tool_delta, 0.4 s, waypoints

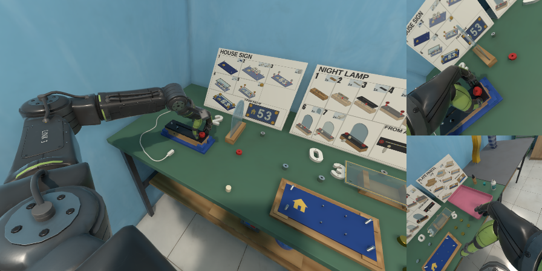R 473 199 -76, -6 65 76, 95 27 -17, 96, tips 15 -12 123, 21 106 124, 4 106 125, -13 107 122, -28 104 102. L -6 458 537, -1 100 -1, -66 -1 -75, 35, tips 15 -22 124, 24 -72 125, 6 -72 125, -10 -40 66, -21 -39 60. Base. Head 39 41. Camera 1306, 0 66 75, 100 0 0

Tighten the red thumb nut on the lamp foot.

R500500500 L501499500501500452487t501494499i499504500m500503500r500500500l500500499 B500500500
